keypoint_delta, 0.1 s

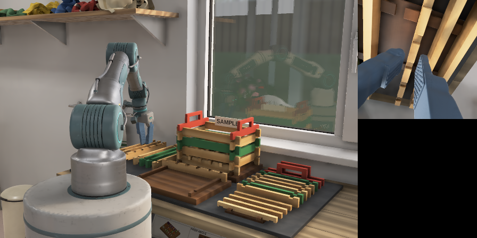R -159 444 1785, 9 99 14, -79 -1 61, 20. Base. Camera 526, 0 18 98, 100 -1 0

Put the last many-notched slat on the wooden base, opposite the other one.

R500503500500501499500501499 B500500500
